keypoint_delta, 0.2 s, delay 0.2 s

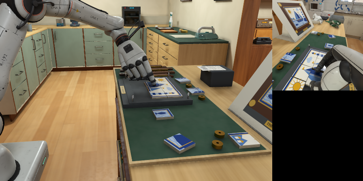R 68 293 902, 49 87 8, 16 1 -99, 19, tips 22 39 177, 22 93 178, 9 64 90, -14 60 82, -31 58 74. Base. Camera 346, 0 36 93, 100 -1 0

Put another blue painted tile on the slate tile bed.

R500500500499499505501500496t500497500i500504500m499499511r500498511l501498507 B500500500
